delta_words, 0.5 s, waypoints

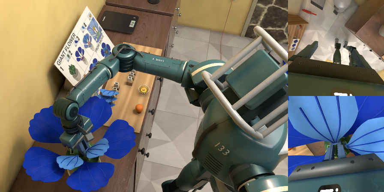R -160 1013 569, 21 97 -13, -51 0 -86, 11. L 13 944 220, 0 100 0, -21 0 98, 110. Base. Camera 1242, 4 78 63, 100 -5 0

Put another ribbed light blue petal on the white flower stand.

R left 1 down 12 away 1 close 2 L right 0 B500500500
